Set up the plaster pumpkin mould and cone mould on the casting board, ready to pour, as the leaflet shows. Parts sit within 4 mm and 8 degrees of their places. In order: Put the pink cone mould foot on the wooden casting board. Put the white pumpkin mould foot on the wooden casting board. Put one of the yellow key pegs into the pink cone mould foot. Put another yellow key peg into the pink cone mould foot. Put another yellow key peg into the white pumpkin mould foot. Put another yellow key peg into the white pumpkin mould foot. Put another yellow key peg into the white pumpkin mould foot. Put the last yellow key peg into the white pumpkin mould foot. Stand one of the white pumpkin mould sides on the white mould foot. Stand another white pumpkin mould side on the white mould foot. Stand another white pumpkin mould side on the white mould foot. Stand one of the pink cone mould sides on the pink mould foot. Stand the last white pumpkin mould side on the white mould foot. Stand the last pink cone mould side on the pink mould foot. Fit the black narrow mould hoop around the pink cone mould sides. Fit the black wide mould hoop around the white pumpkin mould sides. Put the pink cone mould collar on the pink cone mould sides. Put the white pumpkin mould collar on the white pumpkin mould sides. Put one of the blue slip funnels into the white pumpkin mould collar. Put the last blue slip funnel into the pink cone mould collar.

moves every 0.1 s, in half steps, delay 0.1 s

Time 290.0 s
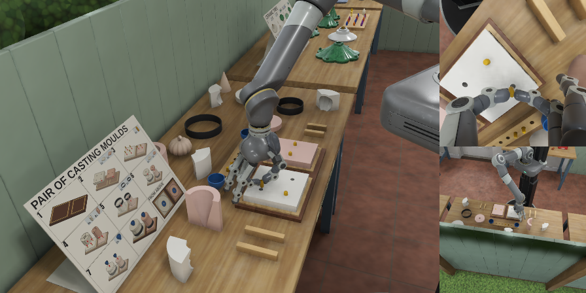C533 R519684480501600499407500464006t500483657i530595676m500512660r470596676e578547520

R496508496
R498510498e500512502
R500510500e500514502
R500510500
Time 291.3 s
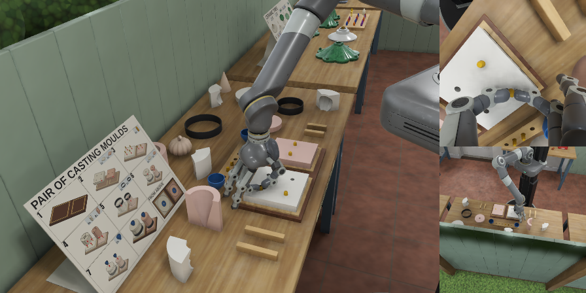C533 R518689480501600499407500464006t500483657i530595676m500512660r470595676e576551520

Rt500498500m500502500r500501500
Rt500497500m500503500
Rt500496500m500504500
Rt500493501i500511494m500507500r500510494
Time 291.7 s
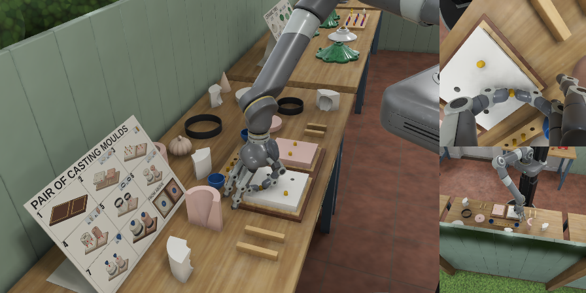C533 R518689480501600499407500464013t500480657i530595676m500516660r470596676e576551520

Rt500496500i500519489r500516491
Rt500498500i500520488r500516490
Ri500518488r500516489
R500486500502504500500r500513490
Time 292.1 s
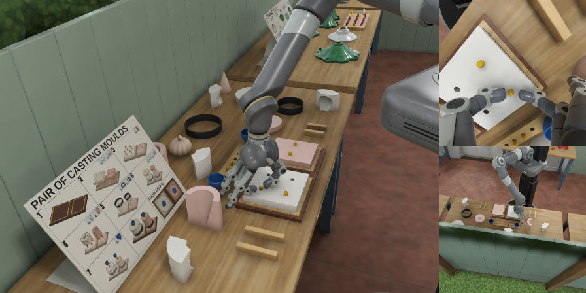C533 R518689480501600499407500464022t500476657i530617663m500521660r470614665e576551520

R502466502502508500500i500507494r500510492
R501454514500524502500i500503497
R503454532500546502500e539478516
R501470558500566500500i500502498r500501499e547494522
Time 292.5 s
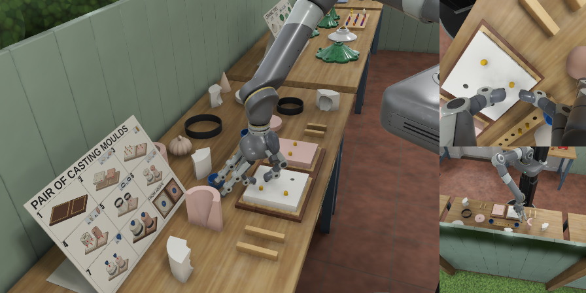C533 R518682482500600500402500478022t500476658i530623658m500521660r470624658e578546520

R496488580498580500500
R488504588498588500500
R480514587500590500500e523532515
R470524583502588500500e510542510
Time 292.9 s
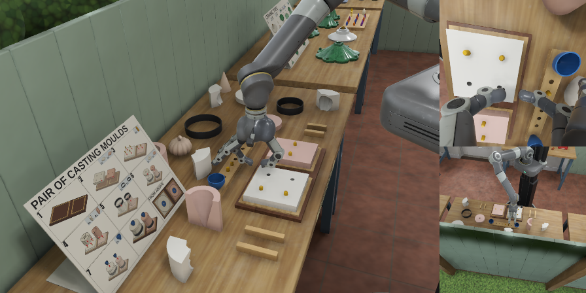C533 R516680501500600500412500547022t500476658i530625657m500521660r470624657e589549525

R460528580502588500500e494546504
R447532574500570500500e474550495
R435534565500542500500e459552486
R438528549502520500500e461548484
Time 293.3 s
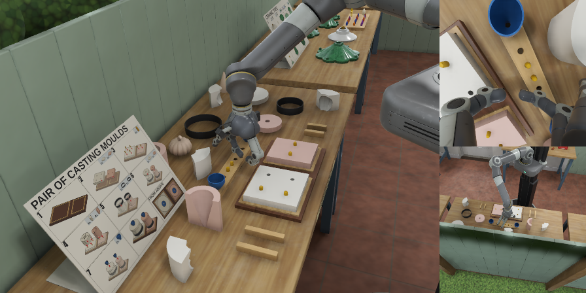C533 R505687518501600499448501585022t500476658i530625657m500521660r470624657e584560524

R451518530
R471510515
hold
hold
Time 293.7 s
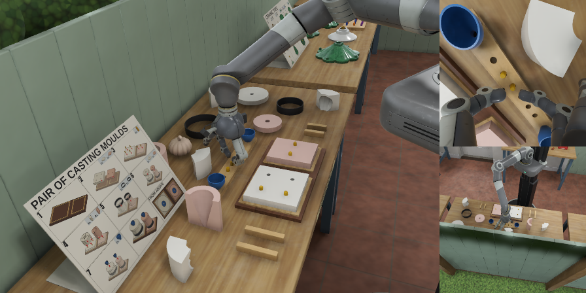C533 R498690522501600500450501587022t500476658i530625657m500521660r470624657e579566522

hold
hold
hold
hold
R500512500500500502500
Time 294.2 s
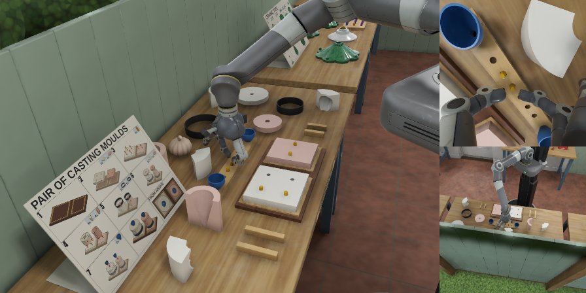C533 R498690522501600500450500586022t500476658i530625657m500521660r470624657e579565522

R498522498500498502500
R498522498
R498516500
hold
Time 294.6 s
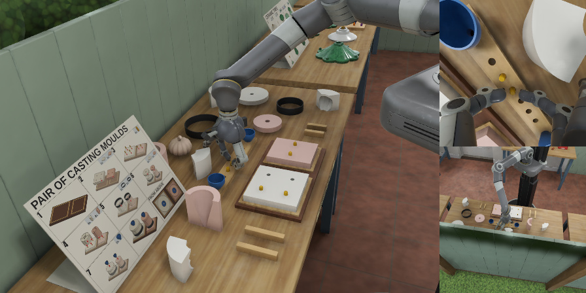C533 R497693522500600500449500586022t500476658i530625657m500521660r470624657e578568522

hold
R500500500
hold
Rt500504500m500496500
Rt500505500m500495500
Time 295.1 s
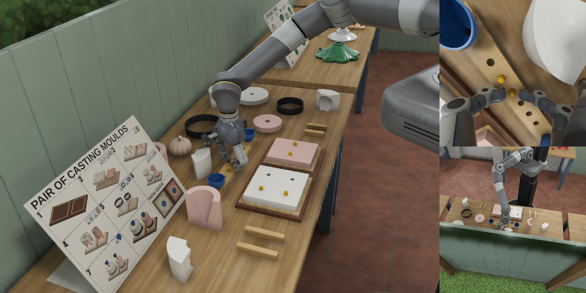C533 R497695522500600500449500586021t500476658i530625657m500520660r470624657e578569522

R500502500m500495500
Rt500504500m500495500
Rt500503500m500495500
Rt500503500m500495500
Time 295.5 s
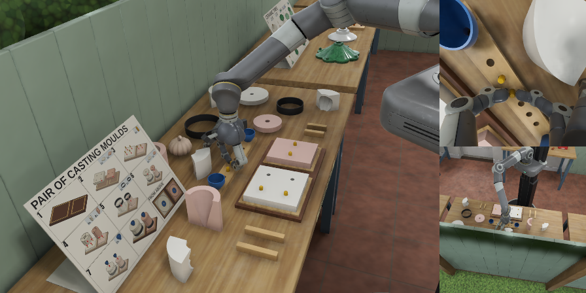C533 R497695522500600500449500586010t500481658i530625657m500514660r470624657e578569522

Rt500499499m500499499
Rt500501499i500497503m500497498r500498502
Rt500503498i500494505m500494496r500493506
Rt500504498i500493506m500493496
Rt500505498i500492506m500493497r500492506
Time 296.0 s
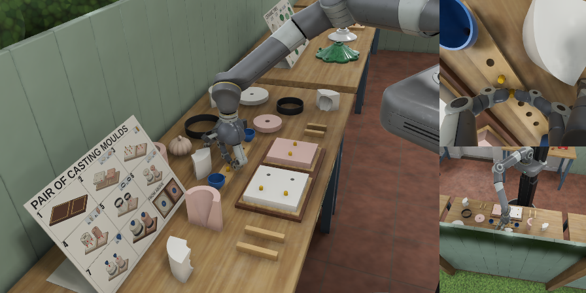C533 R497695522500600500449500586009t500481658i530622659m500513660r470622659e578569522

R500496500i500492506r500492506
R502480500i500492506r500492506
R506460494t500505498i500492505r500492505
R527448477i500492505r500492505
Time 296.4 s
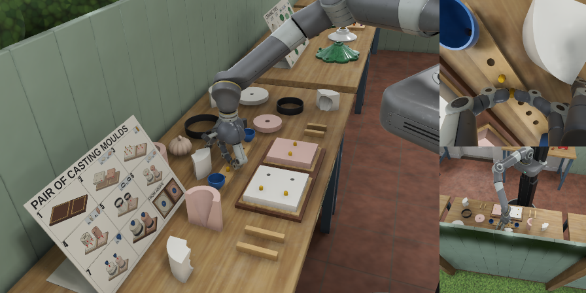C533 R498692522500600500449500586007t500482657i530611667m500512660r470611668e579565522

R550446458i500492505r500493504e545448520
R571458441i500492505m500493497r500492504
R585474432i500492504
R587490428i500494503r500494503
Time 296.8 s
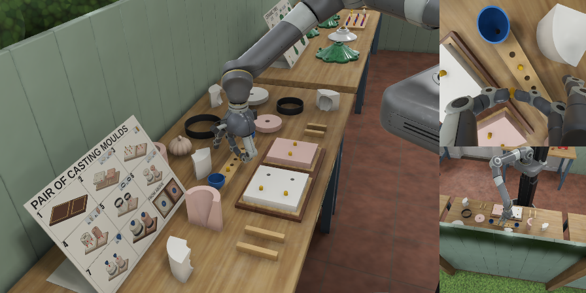C533 R510682511499600501449499586007t500482658i530602673m500513660r470601673e590553526

R579502432i500495502r500494503e541480512
R558512451e528498509
R537520470
R515514485
